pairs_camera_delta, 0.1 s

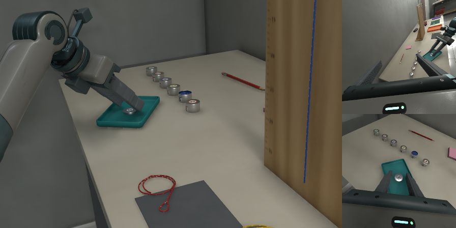R -93 -27 887, 49 42 76, 77 19 -61, 50. L -178 -411 1125, 80 45 -40, -60 55 -58, 128. Camera 1140, -7 -92 -39

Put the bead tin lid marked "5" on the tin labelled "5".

R: position x=+1 y=+4 z=+3 rotation rx=+0.1 ry=+0.2 rz=-0.4 grip=-5 | L: position x=+0 y=+0 z=+0 rotation rx=+0.0 ry=+0.0 rz=-0.1
